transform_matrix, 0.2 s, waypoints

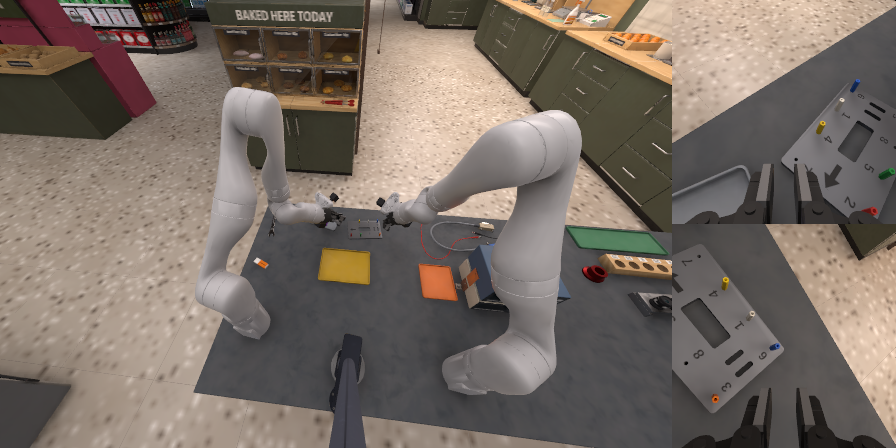R 547 -65 100, 50 24 -83, 82 -42 38, 17. L 534 141 73, 58 -50 -65, -60 -80 8, 14. Camera -86 17 820, 61 14 -78, 22 -98 0
right matrix: 0.263 0.823 0.503 0.547 0.875 -0.423 0.236 -0.065 0.407 0.378 -0.832 0.100; gripper: 0.017
left matrix: 0.559 -0.596 0.577 0.534 -0.340 -0.799 -0.496 0.141 0.756 0.081 -0.649 0.073; gripper: 0.014

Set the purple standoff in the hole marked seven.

right matrix: 0.195 0.862 0.468 0.542 0.846 -0.389 0.364 -0.074 0.496 0.325 -0.805 0.100
left matrix: 0.621 -0.469 0.628 0.531 -0.265 -0.880 -0.395 0.154 0.738 0.078 -0.670 0.070; gripper: 0.013
